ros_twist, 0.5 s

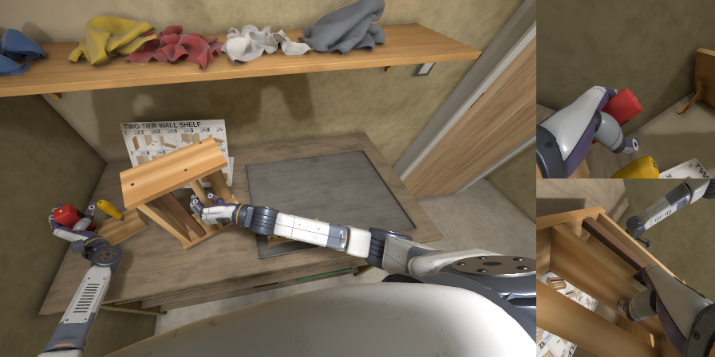R 495 103 218, 92 38 -1, -38 92 -10, 9, tips 17 34 124, 21 58 126, 0 57 125, -13 58 121, -28 58 109. L 579 516 184, 99 1 13, 2 -99 -11, 70, tips 15 -4 124, 21 -90 125, 4 -89 125, -13 -90 122, -27 -88 110. Base. Head -14 52. Camera 124 -18 736, 60 -15 -79, -24 -97 0

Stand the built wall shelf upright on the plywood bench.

right_twist: {linear: {x: 0.001, y: 0.031, z: 0.036}, angular: {x: -0.62, y: -0.23, z: 0.10}}
right_gripper: {position: 0.000}
right_thumb: {thumb_x: 0.000, thumb_y: 0.000, thumb_z: 0.000}
right_index: {index_x: 0.000, index_y: 0.000, index_z: 0.000}
right_middle: {middle_x: 0.000, middle_y: -0.003, middle_z: -0.003}
right_ring: {ring_x: 0.000, ring_y: 0.000, ring_z: 0.000}
right_little: {little_x: 0.000, little_y: 0.000, little_z: 0.000}
left_twist: {linear: {x: -0.075, y: -0.001, z: -0.011}, angular: {x: 0.00, y: 0.00, z: 0.00}}
left_gripper: {position: 0.070}
left_thumb: {thumb_x: 0.000, thumb_y: 0.000, thumb_z: 0.000}
left_index: {index_x: 0.000, index_y: 0.000, index_z: 0.000}
left_middle: {middle_x: 0.000, middle_y: 0.000, middle_z: 0.000}
left_ring: {ring_x: 0.000, ring_y: 0.000, ring_z: 0.000}
left_little: {little_x: 0.000, little_y: 0.000, little_z: 0.000}
cmd_vel: {linear: {x: 0.000, y: 0.000}, angular: {z: 0.000}}
head: {pan: 0.00, tilt: 0.00}
